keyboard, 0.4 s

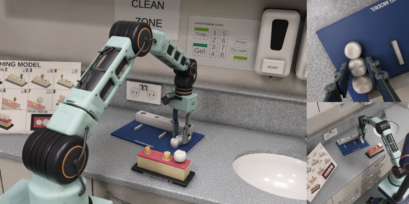R 126 602 1155, 0 100 -1, -75 1 66, 35. Base. Camera 639, 1 37 93, 100 -4 0

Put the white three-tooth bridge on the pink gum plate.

> a9 r28 s16 e7 x9
